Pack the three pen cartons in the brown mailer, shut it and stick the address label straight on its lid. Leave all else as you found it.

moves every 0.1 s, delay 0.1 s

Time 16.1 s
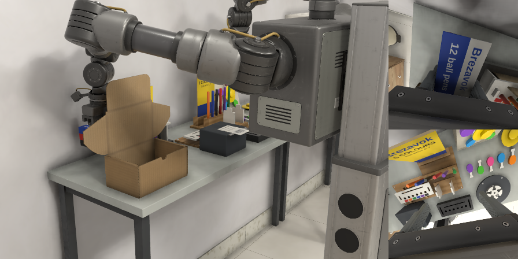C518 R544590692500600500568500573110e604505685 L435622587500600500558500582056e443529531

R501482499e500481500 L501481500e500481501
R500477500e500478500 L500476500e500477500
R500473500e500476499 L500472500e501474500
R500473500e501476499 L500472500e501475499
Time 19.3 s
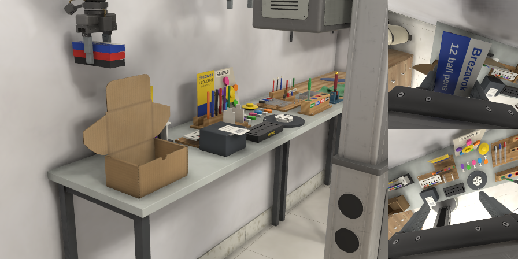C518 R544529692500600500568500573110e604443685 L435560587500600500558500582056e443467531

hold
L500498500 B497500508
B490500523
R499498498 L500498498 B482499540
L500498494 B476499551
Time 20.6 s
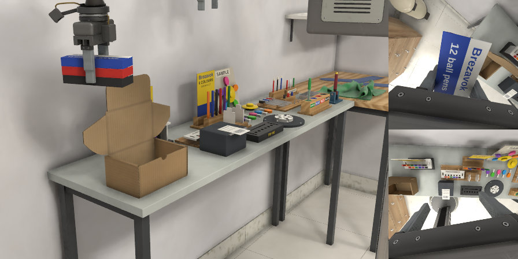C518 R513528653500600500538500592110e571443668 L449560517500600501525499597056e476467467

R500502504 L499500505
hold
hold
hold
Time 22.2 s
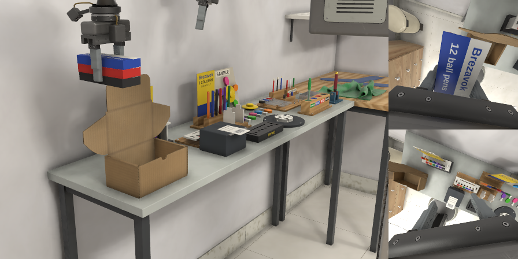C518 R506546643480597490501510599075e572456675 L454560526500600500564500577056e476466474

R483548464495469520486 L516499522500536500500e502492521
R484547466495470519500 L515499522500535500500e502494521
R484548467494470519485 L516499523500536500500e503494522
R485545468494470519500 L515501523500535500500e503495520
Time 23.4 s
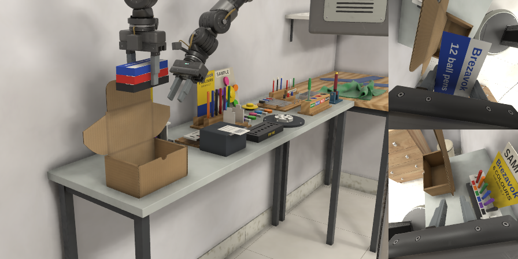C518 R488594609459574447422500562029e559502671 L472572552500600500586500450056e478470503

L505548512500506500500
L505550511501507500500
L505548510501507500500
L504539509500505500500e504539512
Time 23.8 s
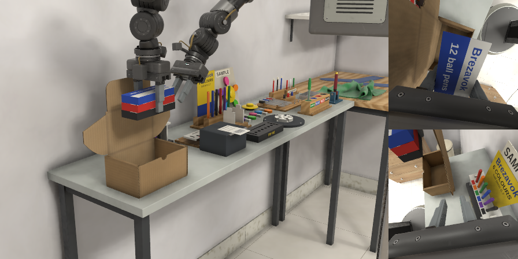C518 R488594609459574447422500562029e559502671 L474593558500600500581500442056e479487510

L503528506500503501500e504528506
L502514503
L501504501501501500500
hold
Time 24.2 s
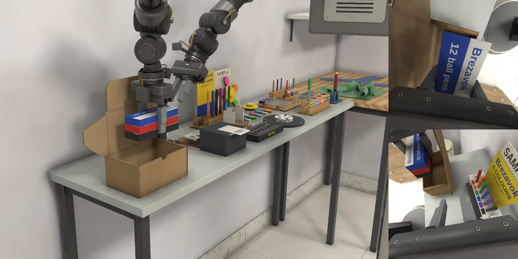C518 R488594609459574447422500562029e559502671 L475603560500600500579500438056e481495512

L500498499500500500500
L500500500
L499506501
L499514502
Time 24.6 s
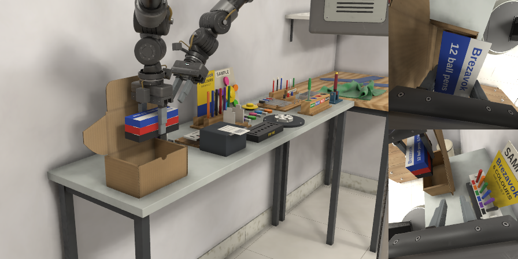C518 R488594609459574447422500562029e559502671 L475604560500600500579500438056e481496512

L498525503500501500500
L497535503e508536507
L497540502e511539507
L498541501
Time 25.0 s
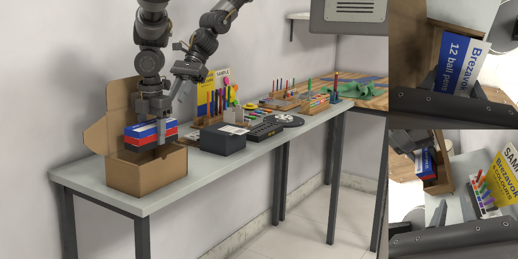C518 R488594609459574447422500562029e559502671 L474616561500600500578500437056e484508515

L499539501e515536509
L500539500e517538508
L501533500
L500524500
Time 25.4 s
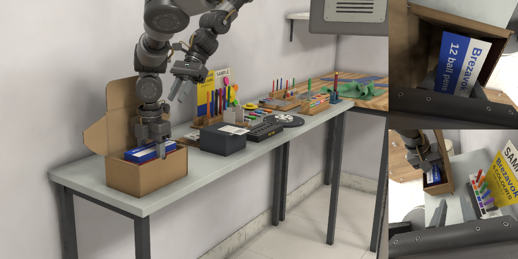C518 R488594609459574447422500562029e559502671 L473632562500600500578500437056e491523519

L500514500
L499508500
L500503500
hold
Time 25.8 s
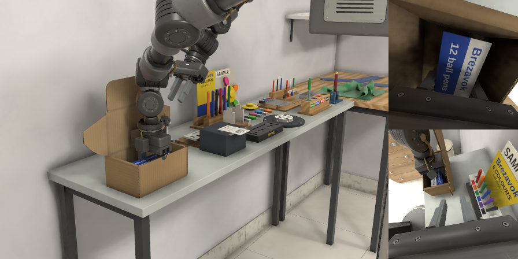C518 R488594609459574447422500562029e559502671 L473638562500600500578500437056e494527521

hold
L501500500500500500490
L501500500500500501490
L501500500500500501490
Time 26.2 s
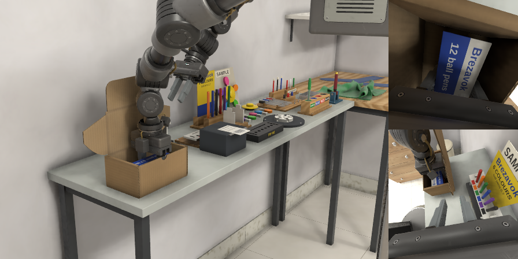C518 R488594609459574447422500562029e559502671 L473638562500600500578500437056e494526520

hold
L500500500
hold
L500501500500500500511
L500498500
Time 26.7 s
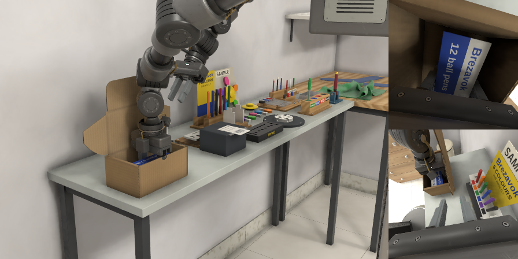C518 R488594609459574447422500562029e559502671 L473638562500600500578500437055e494526520

L500491500500500500506
L499472500
L499455499500500500495
L499444498
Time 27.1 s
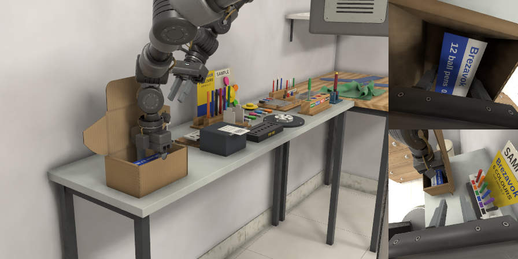C518 R488594609459574447422500562029e559502671 L473631562500600500578500437061e488519517

L499441494500500500487
L491448482501500499500
L481458470502500498485
L472466460503500496500
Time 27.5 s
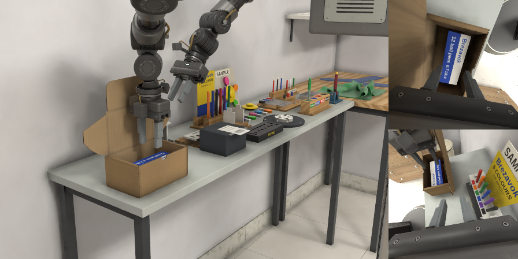C518 R488594609459574447422500562029e559502671 L472611559500600501578501437048e481506509

L468470457504500496496
L464473458504500496500
L462474463504500496500
L460477471505500496500e497483477
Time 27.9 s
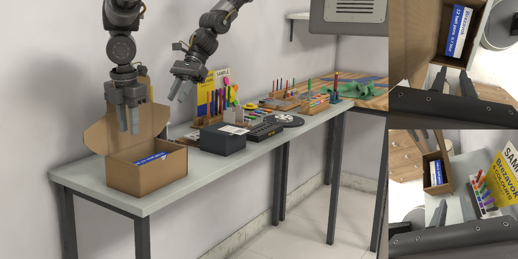C518 R488594609459574447422500562029e559502671 L457597540505600507578500437030e474494486

L460481480505500496500
L462489497503500497500
L465496512502500498500
L473501521
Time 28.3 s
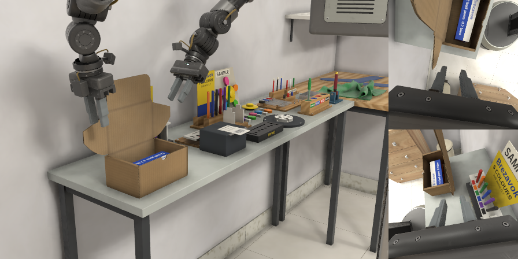C518 R488594609459574448422500562029e559502671 L441590535510599513578500437030e475493490

L482503520
L492502512
hold
hold
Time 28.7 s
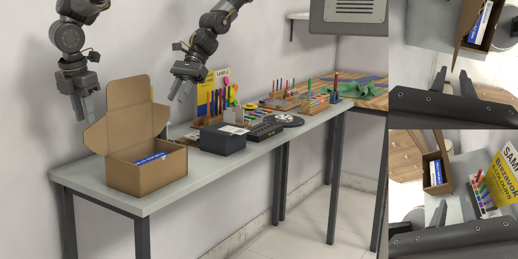C518 R488594610459574447422500562029e559502671 L434591541511599513578500437030e477496502

hold
hold
hold
hold
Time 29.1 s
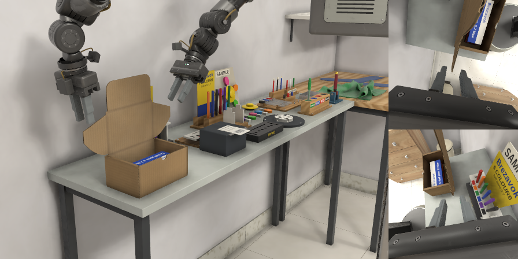C518 R488594609459574447422500562029e559502671 L434591541511599513578500437030e477496501

L501500501
hold
hold
hold
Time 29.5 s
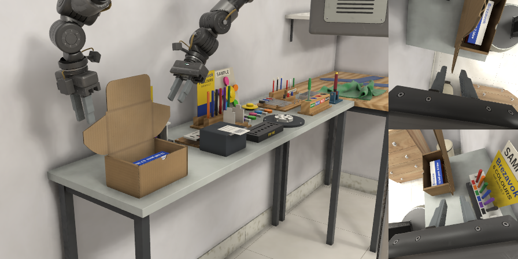C518 R488594609459574447422500562029e559502671 L434591541511599513578500437030e477496501

hold
R499501496 L498505498
R497504491 L497512496500500500496
R494510487 L500522498
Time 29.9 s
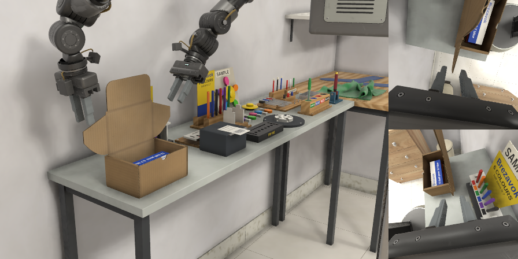C518 R488594608459574447422500562029e559502671 L434592541511599513578500437030e477497502

R490516486500500500494 L501528502501499500494
R490518486 L502525503
R491516488 L502516503500500500494
R494511492500500500494 L501506501
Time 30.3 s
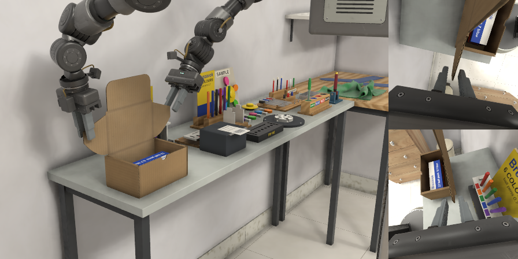C518 R483601602459574447422501562023e553509664 L434602541511598514578500438018e480506506

R497506495
R499503497
hold
hold
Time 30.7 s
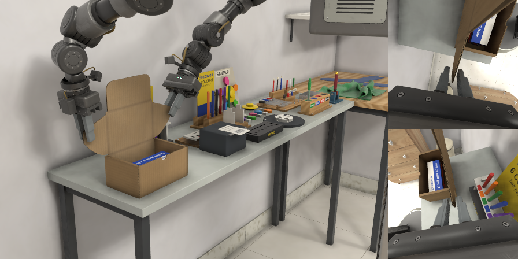C518 R482603601459574447422501562017e552510663 L435603541511598514578500437018e481507507

R500499501500500501494 L500500500500500500494
hold
R501500500500501500496
hold
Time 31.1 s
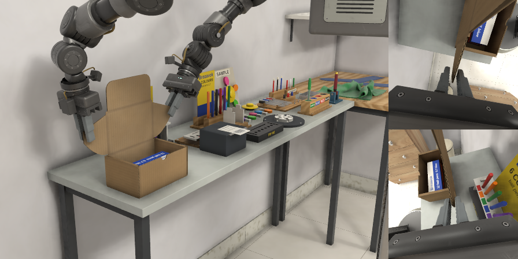C518 R482603601458574447422500562005e553510663 L435603542511598513578500437012e481507507

R500500500500500500497 L500500500500500500496
hold
L500500500500500500497
hold
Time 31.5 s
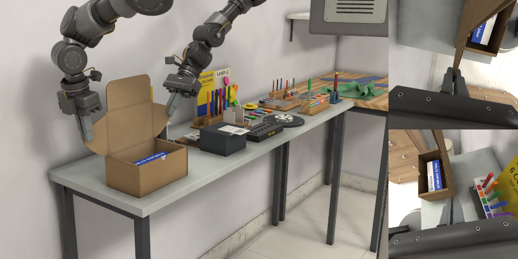C518 R482603601458574447422500562002e553510663 L435603541511598513578500437003e481507507

hold
R500499500500500500504
hold
L500499500500500500504
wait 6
L500500499
hold
hold
R503500498500505500500 L503500497500495500500
R505500496500511500500e505501504 L505500495500489500500
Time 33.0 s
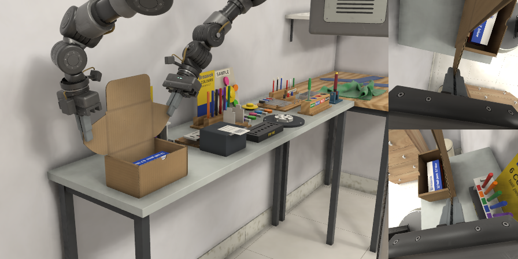C518 R482603601458574448422500563002e553511663 L435603541511598514578500438002e480507505

R508500492500517500500 L509500494500483500500
R509500490500521500500 L512500493500478500500
R509500487500525500500 L515500493501474499500
R508500486500527500500e499515493 L516500494501472499500
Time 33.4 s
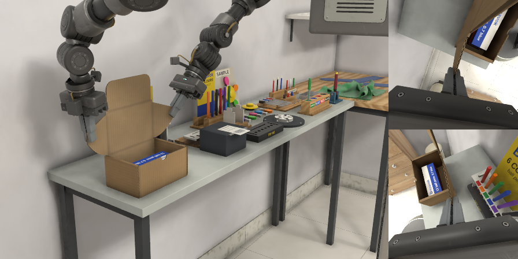C518 R485603598446574461441500581002e556514664 L438603539506599515592501460002e476505491

R507500484500529499500e493516486 L517499496501471499500e497502466
R506500483499529499500e489518480 L517499498501471499500e500503472
R504501483500529499500e487522473 L517499500501471499500e501506477
R503501483500529500500e487527467 L517500502502471500500e501508481
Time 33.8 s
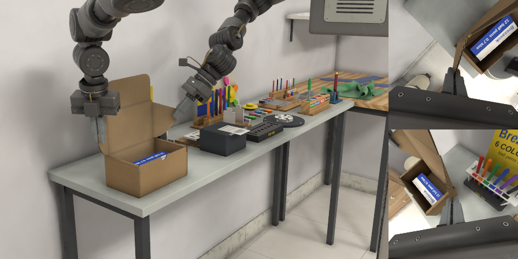C518 R488603592435574486479500598002e552522657 L445603538499599516600501501002e476507480

R501501482500529500500 L517500504502471500500
R499500481500528500500 L516500505501471499500
R497500482500528501500 L515500506502472500500
R497501483500527502500 L515501507503474501500
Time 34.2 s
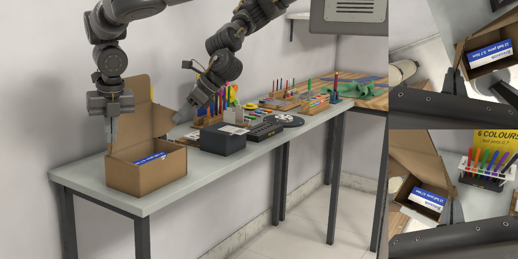C518 R488603585435574514520499598002e552542638 L451603539492599515591501542002e477510476

R497502484501526504500 L515502508503475502500
R497503485502524504500 L514503508504476502500
R497504487503521506500 L512504507506479504500
R498506488504517508500 L511506505507483506500
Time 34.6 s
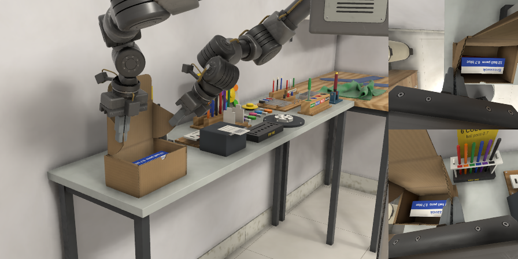C518 R486604579441570539554499584002e554554617 L457604542483597515570501571002e478516474

R500507490505512509500 L509507503508487507500
R502508492506508510500 L507508501509492508500e506512482
R503509494507505510500 L506509499509495509500
R503509495508502511500 L505509498509498510500
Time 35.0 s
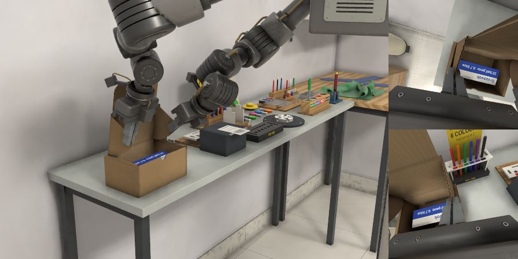C518 R486607575439558554567502574002e549552608 L460607543469592523557499582002e481521467

R504509497509499510500 L504510497508501510500
R504509498509498509500 L503509496507503510500
R504508499508497507500e496497492 L502509496505504509500
R504507501507496506500 L502508496504504508500
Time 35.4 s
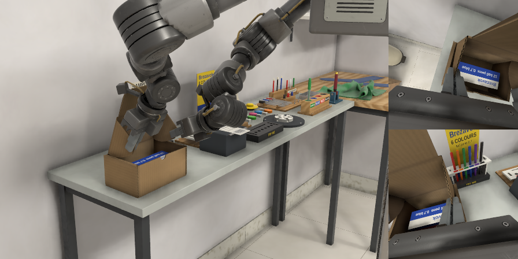C518 R488611574431542559566502575002e547549602 L462610542456583533558498581002e485527457

R504505501506496505500 L501506497503504506500
R503504501505498504500 L501505498502503505500
hold
hold
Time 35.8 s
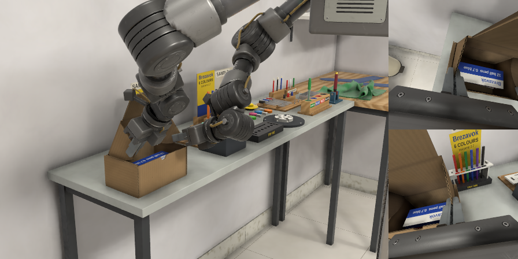C518 R489613574426533559562500578002e546549600 L462613540450577539562500578002e487529453

L500501500
hold
L500501500500500500510
L500501500500500500505
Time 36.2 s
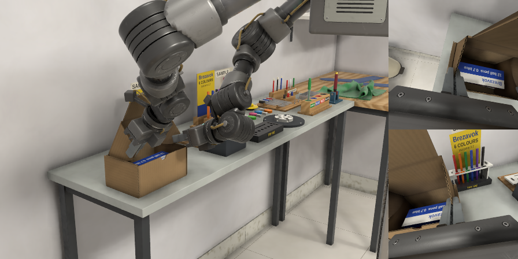C518 R489613574426533559562500578002e546549600 L462613541451578539562500578002e487529453

L500501500500500500510
hold
L501499500500500500510
L501498500
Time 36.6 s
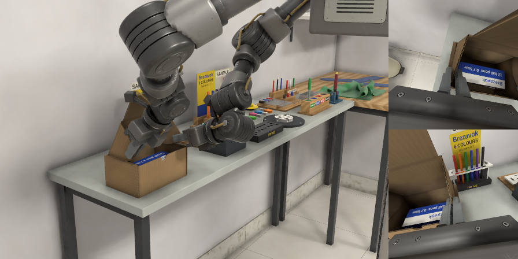C518 R489613574426533559562500578002e546549600 L462613540451578539562500578019e487529453

L503494498
L510483492e498489488
L516471486499502500523e497481481
L511464483494512501500e494471480
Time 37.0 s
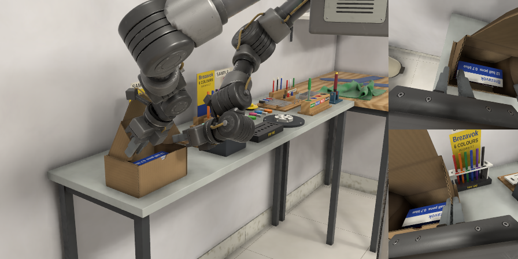C518 R489613574426533559562500578002e546549601 L464610539451578539562500578020e487528451

L503462483488523501534e490461484
L497462484484529501500e487454490
L494462486483532502533e488453497
L494464493482533502500e486453508
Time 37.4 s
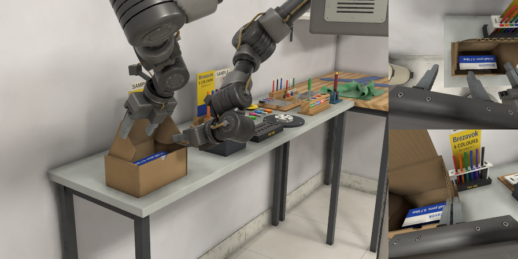C518 R489613574426533559562500578002e546549600 L466595532460582540581511558068e483513444

L495465501482533502500e486458519
L495466512481533502500e484461533
L496468522482533501500e484462543
L496470531481533502500
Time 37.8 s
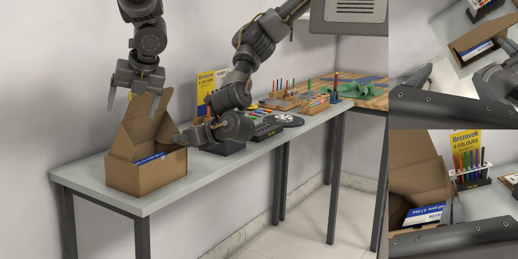C518 R489613574426533559562500578002e546549600 L464579533476591533597524505090e476492455

L497473537482532502500
L498477541484530502500
L499481543486526501500
L502488546489519501500
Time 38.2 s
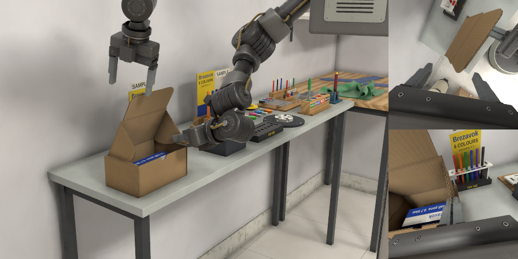C518 R489613574426533559562500578002e546549600 L462569548485597519588522457090e474481481

L504494547492513501500
L504499539495509501500
L502500528497506501500
L501501514
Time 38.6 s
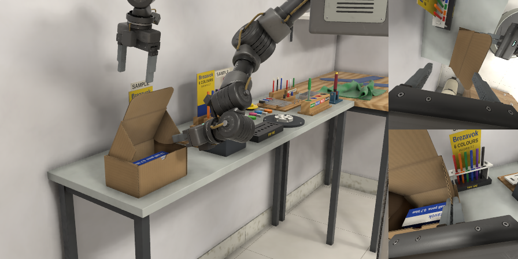C518 R489613574426533559562500578002e546549600 L464566565487598512579518441090e476479499

hold
hold
hold
L500514499e500505501
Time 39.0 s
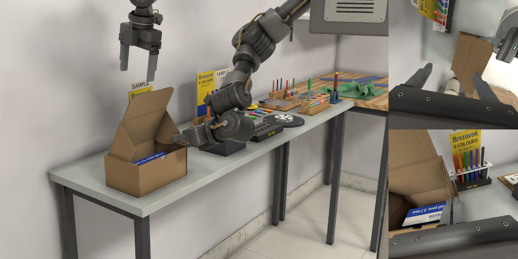C518 R489613574426533559563500578002e546549600 L464567568486599511577517439090e478479504

L501527499500501500500
L505527495
L510516491
L513512489
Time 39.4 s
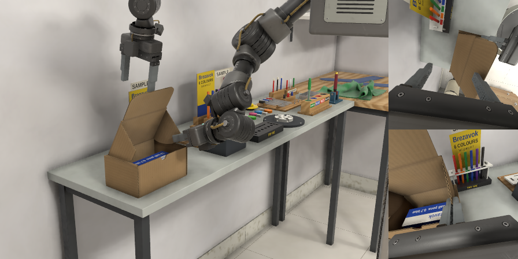C518 R489613575426533559562500578002e546549601 L465575567487599511577517438090e477484503

L514513489
L512518491499500499500
L510522492497500497500
L507526494496500495500
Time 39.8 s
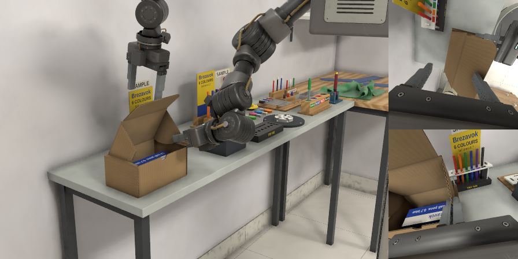C518 R489613574426533559563500578002e546549600 L470581563487599510577516438090e477488501

L505527496496500495500
L505527496496500495500
L504526497497500496500
L501525499497500496500
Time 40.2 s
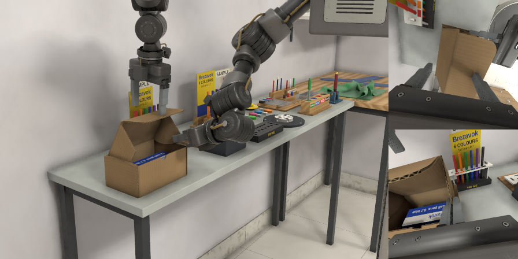C518 R489613574426533559562500578002e546549600 L472590561494600505578508437090e478494504

L498523501497500497495
L495520504498500498500
L494517505499500498486
L494514505
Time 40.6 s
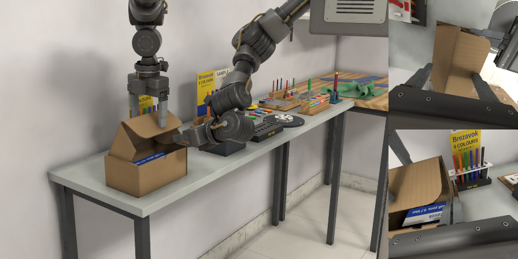C518 R489613574426533559562500578002e546549601 L471600562499600500578501437090e480501510

L495511504500500500475
L497508503
L498506502500500501469
L499504501
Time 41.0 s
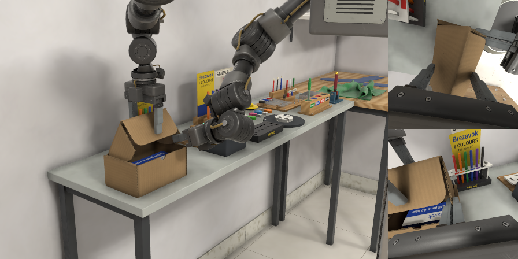C518 R489613575427533559563500578002e546549601 L470604563501600500578499437066e482504512

hold
L501502499501499500497
L501502499500499500490
hold
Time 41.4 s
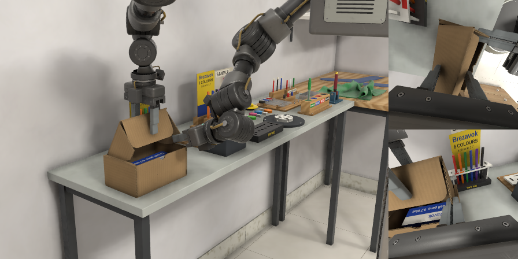C518 R489613574426533559563500578002e546549600 L469604563499600500578501438049e482504512

L502502499500500499508
hold
hold
hold
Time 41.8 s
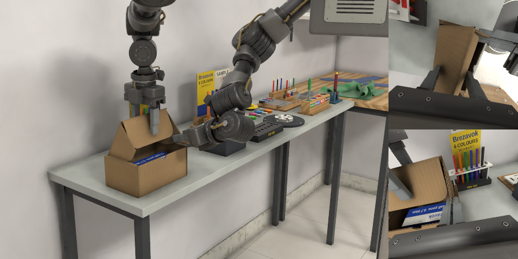C518 R489613574426533559562500578002e546549601 L470605563500600500578500438056e482504512

R500500500500500501510
R500500500500500501504
R500500500501500501508
hold
